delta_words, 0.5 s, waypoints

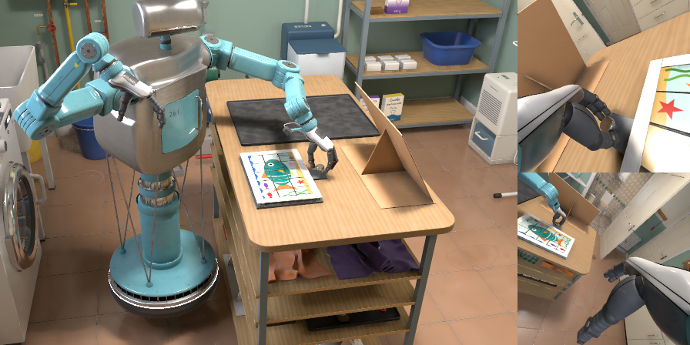R -303 687 1405, 0 100 0, 98 0 -20, 96, tips 15 -12 123, 21 106 124, 4 106 125. L 233 1013 1727, -1 100 -1, -92 -1 40, 35, tips 16 -22 125, 24 -71 126, 7 -72 126. Base. Camera 1050, 1 52 86, 100 -2 0

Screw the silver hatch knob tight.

R right 0t500500500i500500500m500500500 L right 1 tipaway 1 ccw 60 close 1t500500500i500500500m500500500
